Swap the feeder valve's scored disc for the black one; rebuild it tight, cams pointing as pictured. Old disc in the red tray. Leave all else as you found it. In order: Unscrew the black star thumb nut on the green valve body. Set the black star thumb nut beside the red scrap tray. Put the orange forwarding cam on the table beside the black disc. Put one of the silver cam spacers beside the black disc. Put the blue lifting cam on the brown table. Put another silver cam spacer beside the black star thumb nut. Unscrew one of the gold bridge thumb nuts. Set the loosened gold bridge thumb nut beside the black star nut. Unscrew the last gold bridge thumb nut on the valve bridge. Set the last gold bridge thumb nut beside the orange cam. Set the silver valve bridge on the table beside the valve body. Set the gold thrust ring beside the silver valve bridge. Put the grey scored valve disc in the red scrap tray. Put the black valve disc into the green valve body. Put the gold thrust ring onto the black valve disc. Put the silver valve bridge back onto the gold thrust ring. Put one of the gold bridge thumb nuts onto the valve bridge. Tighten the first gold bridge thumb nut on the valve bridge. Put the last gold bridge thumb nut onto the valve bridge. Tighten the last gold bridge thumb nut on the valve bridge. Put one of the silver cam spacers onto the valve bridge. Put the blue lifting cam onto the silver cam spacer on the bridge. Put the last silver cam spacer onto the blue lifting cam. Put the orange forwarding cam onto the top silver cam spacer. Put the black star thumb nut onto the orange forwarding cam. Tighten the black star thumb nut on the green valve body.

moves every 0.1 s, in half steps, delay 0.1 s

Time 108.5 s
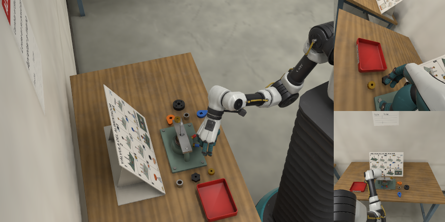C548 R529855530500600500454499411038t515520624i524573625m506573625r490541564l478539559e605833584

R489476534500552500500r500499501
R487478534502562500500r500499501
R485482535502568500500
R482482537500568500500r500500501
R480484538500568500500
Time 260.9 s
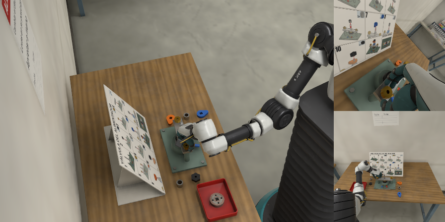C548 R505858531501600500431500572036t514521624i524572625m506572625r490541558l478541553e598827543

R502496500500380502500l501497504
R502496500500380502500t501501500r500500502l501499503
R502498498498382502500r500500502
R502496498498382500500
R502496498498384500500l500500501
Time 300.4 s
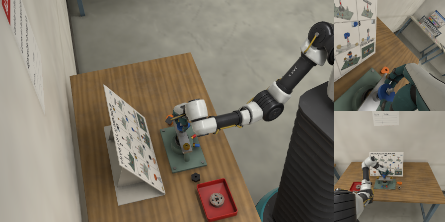C548 R501850549500600501459499591032t516524624i524571625m506571625r490543556l478542551e586822549

R504526499
R502510500
hold
hold
R502498498t502520494i498489497m500491497
Rt500507499i499496499m500497499
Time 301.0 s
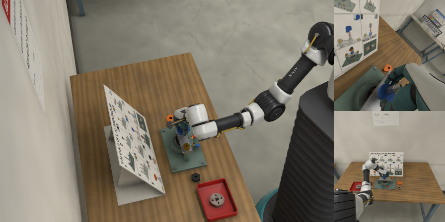C548 R501854549500600501459499591033t515523624i524571625m506571625r490543556l478542551e587823549

Rt500499500i500501500m500501500
R504496499t500497500i500503500m500503500
R504484499t501495500i500505500m500505500
R504468499t500491500i500509500m500509500r500498504l500498504
R502446500i500506500m500506500l500499503
R504434501t499496500m500503500r500498507l501498506
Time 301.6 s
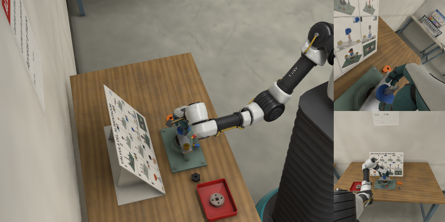C548 R501849549500600501459499591050t515515624i524580625m506580625r490541559l478541553e586822549

R512442510500498500500r500500504l500500503
R524464525500494500500t500507500i499495500m500495500r500499506l501499505
R540488550500490500500t500506500
R552502573500488500500i500495500m500495500
R553516593500484500500t500499500i500500501m500500501
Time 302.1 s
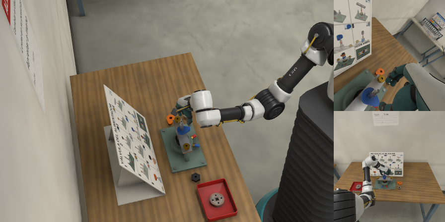C548 R507842558500600501454499589042t515519624i524576625m506576625r490540566l479539559e590826557

R542528601500482500500t500507499i500497499m500497499r500500499
R525542603500482500500t500502500i500497500m500498500r500500501
R507554598500482500500t501509499i500494499m500494499r500500499l500500499
R488568589500482500500t500498500i500501500m500501500r500500501l500500501
R475578575500482500500i500501500m500500501
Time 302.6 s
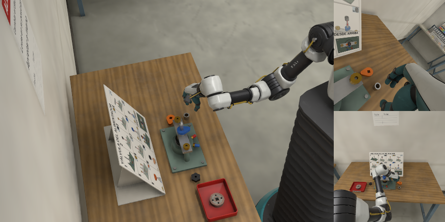C548 R512854583500600500440500580032t516525624i524571625m506571625r490540566l479539559e600830589

R470582553500484500500t499496501m500501501l500500501
R475580532500486500500
R482564515500490500500
R493544505500494502500
R498522498
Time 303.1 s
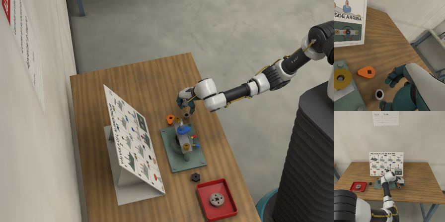C548 R506872592500600500432500573037t515521625i524573625m506573626r490540566l479539560e602829595

hold
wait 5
R500496498
hold
hold
hold
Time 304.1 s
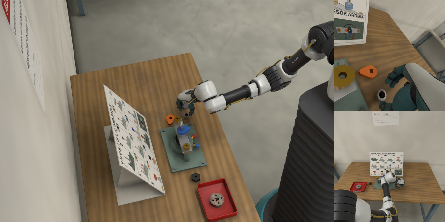C548 R506873592500600500432500573037t515521625i524573625m506573626r490540566l479539560e602829594

R502506500500498500500
R502514500
R504526499
R502530500
R502530500
R502518498t500507500i500495501m500493500
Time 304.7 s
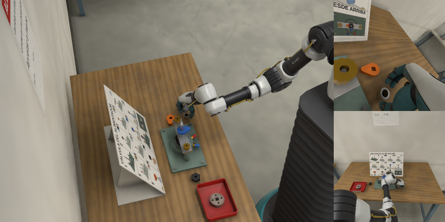C548 R506879592500600500431500573037t515521625i524573625m506573626r490540566l479539560e603830593

R502508498t500512500i500489501m500488500
Ri500488500m500494500
Rt500505499i500492499m500494499
Rt501503499i500497499r500500499
Rt501511496i499494498m500493497r500500497l500500498
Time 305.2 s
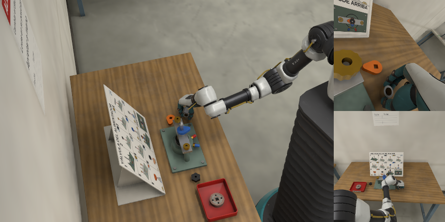C548 R506881592500600500431500573021t515528625i524564626m506564626r490540566l479539560e603830592

R502494500t502517495i499493498m499493497l501500497
R502482500r500500497
R502466498i498492498m499493498r500500497l501501497
R501440496500498500500r500500497
R501416494500494500500m500493497r500500497l500500498
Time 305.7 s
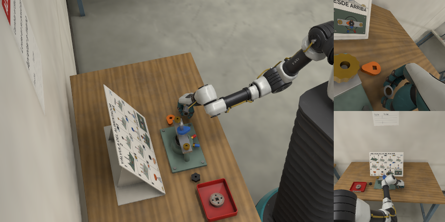C548 R506877592500600500431500573018t515530624i524564626m506562625r490540562l479540556e603830594

R500394486500490500500t501516495i499491497m500492497r500500497l500500498
R498386474500488498500t501518494i499490496m500492496l500500498
R495386456500486498500t502520493i499489496m500491496r500501497l500501498
R493392440500486500500t502521493i498489496m500490496l500501498
R490402423500486500500l500501498
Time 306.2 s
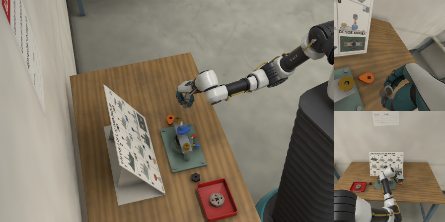C548 R505852586500600500425500566017t515530624i524563625m506562625r490540558l479541553e597826595

R490416410500488500500r499501499
R488430399500488500500
R487442393500486500500
R488458397500486500500r500502499
R491472408500490500500
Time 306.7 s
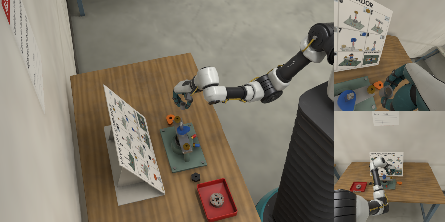C548 R502834562500600500418500557018t515530624i524563625m506562625r490541557l478541552e588826568

R495486432500492500500
R497492454
R499494478
hold
hold
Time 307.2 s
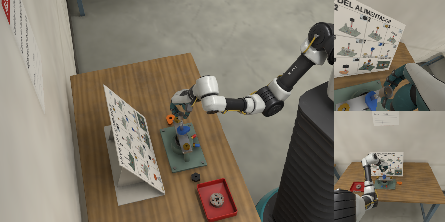C548 R501832549500600500415500553018t515530624i524563625m506562625r490543556l478541551e587825557

R504498499
hold
R504504497
R504514497502500500500
R506530499504500499500
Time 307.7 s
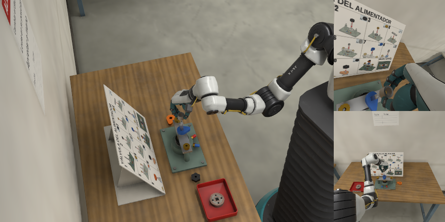C548 R501833549500600500415500553018t515530624i524563625m506562625r490543556l478541551e588825557

R506540499
R504544499502498502500t501521493m500491496
R504538499
R504534499
R504536497
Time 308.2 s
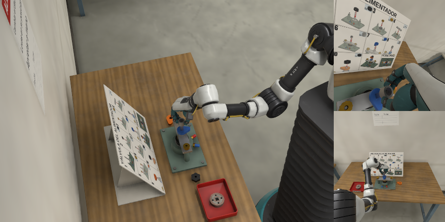C548 R501843549500600502415499552018t515530624i524563625m506562625r490543556l478541551e593828558

R502536498
R502528500
R504514499
R504502499
hold
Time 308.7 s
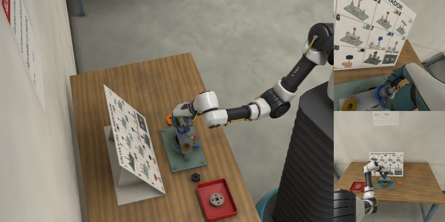C548 R501850549500600502415498552018t514530624i524563625m506562625r490543556l478541551e595829559

hold
Rt500511497i499494499m500495498
Rt500501500i500500501m500499500
Rt500498500i500502500m500502500
R502498500t500496500i500504499m500504500
R502488500t500491500i500509499m500511500r500499502l500499502
R502472500t500498500i500501500m500503500r500500503l500499504
R502454500t501489500i500510500m500511500r500500504l500499503
R500450502i500508500m500509500r500499503
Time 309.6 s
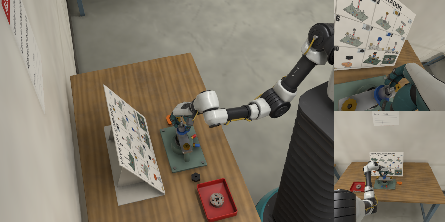C548 R501847549500600502415499552032t514524624i524570625m506570626r490543558l478540554e593829558

R495462519500498500500r500499503l500500502
R490482540500494500500t500496500r500497504
R484502563500492500500r500498504
R478516580500490500500l500500502
R476530591498488500500r500500502
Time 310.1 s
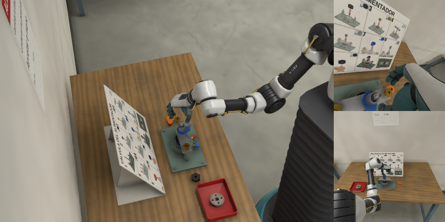C548 R498843559500600502413499548050t515514624i524579625m506580626r490540564l478540556e590827571

R474540593498486500500
R476550589498486500500l501499502
R477556583500486500500
R481568574500486500500r500500501
R484576563498486500500
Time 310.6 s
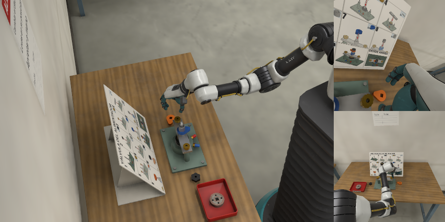C548 R491856581500600501407500538050t515514624i524579625m506580626r490540566l479539559e591824593

R489578546498488500500
R493572530498490502500
R498554512500494502500
R501538504500496502500
R502516500
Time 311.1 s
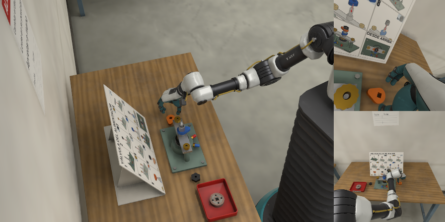C548 R489873590500600500404500530050t515514624i524579625m506580626r490540566l479539559e592824596

hold
hold
R502496498
hold
R502500498500498500500
R502508498
